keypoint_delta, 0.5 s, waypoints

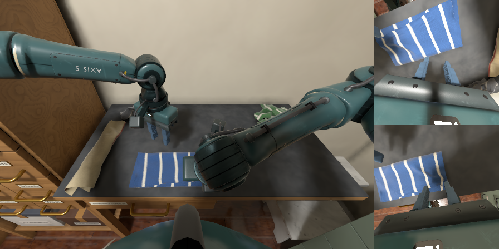R 47 368 217, 0 89 45, 100 0 2, 38. L -83 346 321, 0 100 0, -86 0 50, 37. Base. Head 0 42. Camera 1290, 0 67 74, 100 0 0

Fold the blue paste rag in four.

R500500500 L500500500 B500508500
